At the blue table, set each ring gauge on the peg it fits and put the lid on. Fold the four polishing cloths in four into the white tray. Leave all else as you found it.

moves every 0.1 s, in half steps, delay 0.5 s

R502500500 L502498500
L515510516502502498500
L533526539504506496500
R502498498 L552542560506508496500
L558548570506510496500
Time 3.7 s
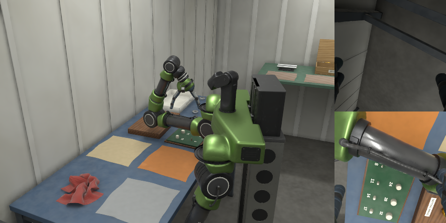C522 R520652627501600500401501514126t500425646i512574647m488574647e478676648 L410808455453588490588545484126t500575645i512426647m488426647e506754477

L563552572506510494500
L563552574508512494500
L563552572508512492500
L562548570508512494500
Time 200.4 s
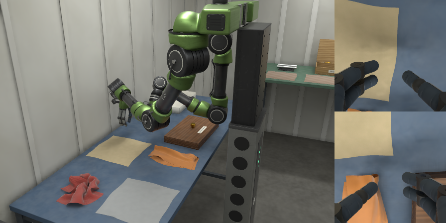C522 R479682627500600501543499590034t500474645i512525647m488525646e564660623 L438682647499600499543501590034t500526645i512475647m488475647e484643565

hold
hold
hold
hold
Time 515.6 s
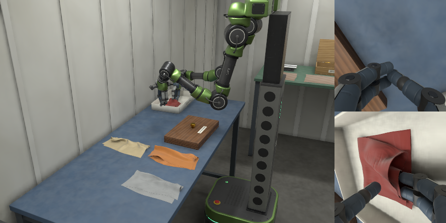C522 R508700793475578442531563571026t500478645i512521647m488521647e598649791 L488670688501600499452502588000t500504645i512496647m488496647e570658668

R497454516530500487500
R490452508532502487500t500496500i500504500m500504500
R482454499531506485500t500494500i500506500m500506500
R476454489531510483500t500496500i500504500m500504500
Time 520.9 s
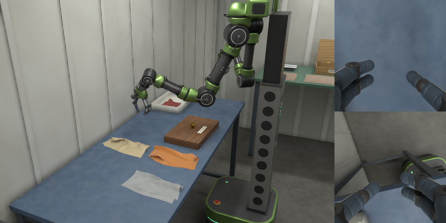C522 R608665849501600498582499443030t500476646i512523647m488523647e634660771 L457677674501600499420501561047t500533646i512469647m488469647e551652665

R502500500500500500500
hold
hold
hold
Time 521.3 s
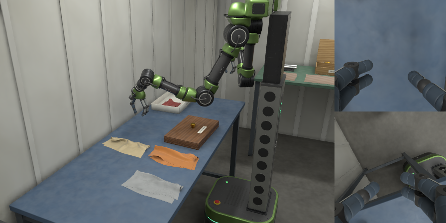C522 R620665853501600499574499433030t500476646i512523647m488523647e635660772 L454677672501600499418501558049t500534646i512467647m488468647e549651665

B495505500
B488515500
B478526499
B471535499
B464542499
B460548499
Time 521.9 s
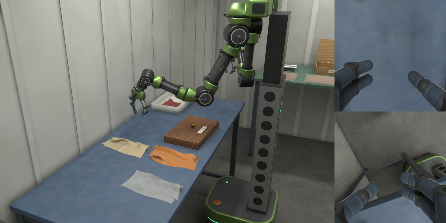C522 R620665853501600499574498433030t500476646i512523647m488523647e635660772 L454678672501600499418501558049t500534646i512467647m488468647e549651665

R500498498 B458550499
B459549499
B461546499
B465541499
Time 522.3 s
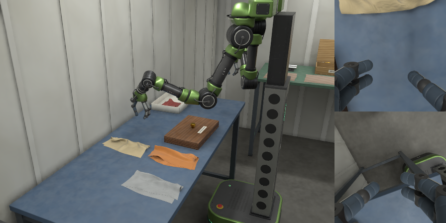C522 R624665839501600499574498433030t500476646i512523647m488523647e638660760 L458677659501600499418502558050t500534646i512467647m488468647e553651653

B472533499
B480523499
L500498506498500500500 B489513500
B493506500
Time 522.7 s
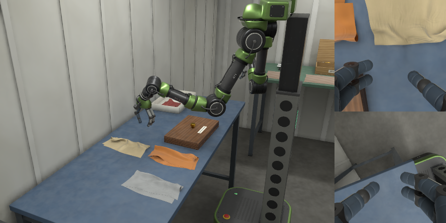C522 R632665812501600499574499433030t500476646i512523647m488523647e645660735 L465678632501600500419501558050t500534646i512467647m488468647e559651628

B487505500
B473509499
B459515499
B449520499
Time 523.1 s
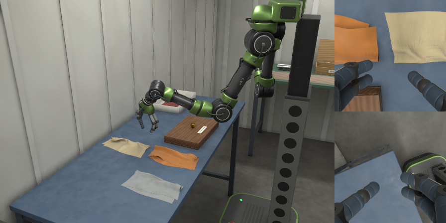C522 R637664795501600500574499433030t500476646i512523647m488523647e650660717 L470678616501600500419501558050t500534646i512467647m488468647e564651610

B444522499
B445521499
B451518499
B462514500
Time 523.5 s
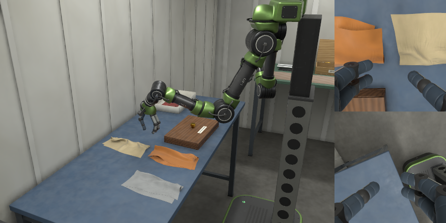C522 R641666793502600498574497433030t500476646i512523647m488523647e655660711 L473678614502600498419503558050t500534646i512467647m488468647e568651605

B476509500
B490504500
hold
hold
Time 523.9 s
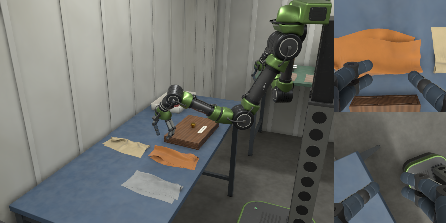C522 R661664772501600499574499432030t500476646i512523647m488523647e671660694 L493677593501600499419501559050t500534646i512467647m488468647e585651588

hold
hold
hold
hold
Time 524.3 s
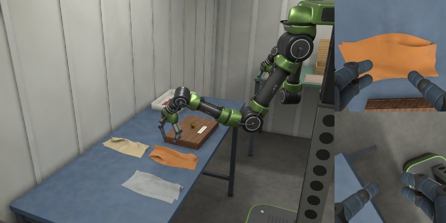C522 R667665766501600499574499432030t500476646i512523647m488523647e680660686 L499677587501600499419501559050t500534646i512467647m488468647e593651580

hold
hold
hold
R502500500
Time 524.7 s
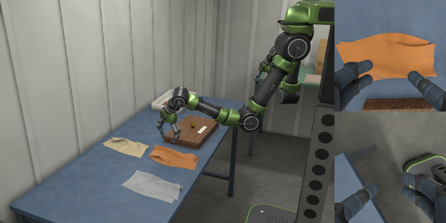C522 R666665767501600499574498432030t500476646i512523647m488523647e680660686 L498678588501600499419502559050t500534646i512467647m488468647e593651580

hold
Lt500499500i500501500m500501500
L508504500500504500500t500497499i500502499m500502499
L518512503500508500500t500492498i500506499m500506499
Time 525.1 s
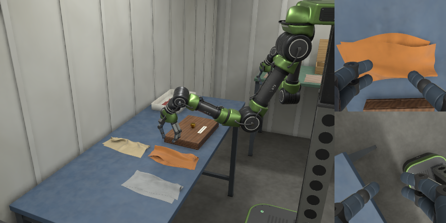C522 R666665767501600499574498432030t500476646i512523647m488523647e680660686 L498678588501600499419502559050t500534646i512467647m488468647e593651580

L526518507500512500500t500498500i500501500m500501500
L532520507500514500500t500493499i500506499m500506499
L534522507500516500500t500498501i500503500m500503500
L534522507500516500500t500500501i500501500m500501500
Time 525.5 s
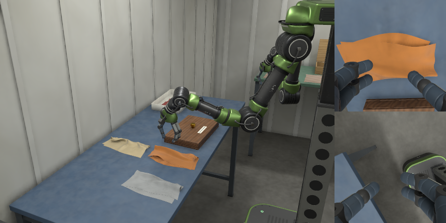C522 R666665767501600499574499432030t500476646i512523647m488523647e680660686 L498678588501600499419502559049t500534646i512467647m488468647e593651580

L532524507500516500500t500496500i500504500m500504500
L530522507502516500500t500497501i500503501m500503501
L532522507502514500500t500495500i500504501m500504501
L532522507500514500500t500496500i500504500m500504500
